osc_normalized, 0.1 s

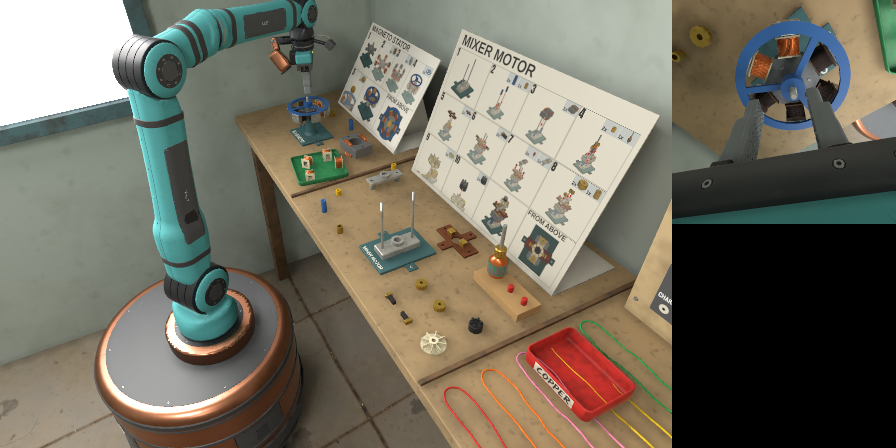R 363 533 167, 0 0 -100, 4 -100 0, 42. Camera 545 -952 802, -7 78 -63, 100 3 -7

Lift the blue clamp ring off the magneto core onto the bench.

[-0.004, -0.004, -0.068, 0.000, 0.000, 0.000, 0.24]
